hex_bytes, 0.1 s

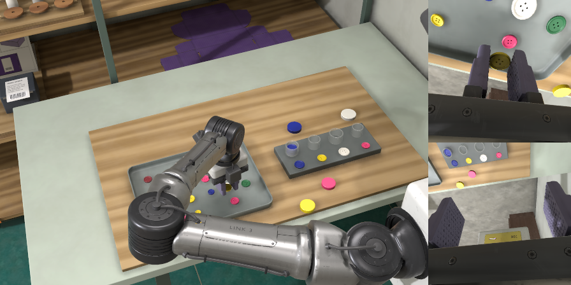R 342 664 1155, 0 100 0, 95 0 32, 94. L -23 1043 886, 0 100 0, 88 0 47, 24. Base. Camera 1949, -4 71 70, 100 5 0

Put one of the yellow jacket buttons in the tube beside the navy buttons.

80080080080080080000081692F7ED8048087C2FED800800800
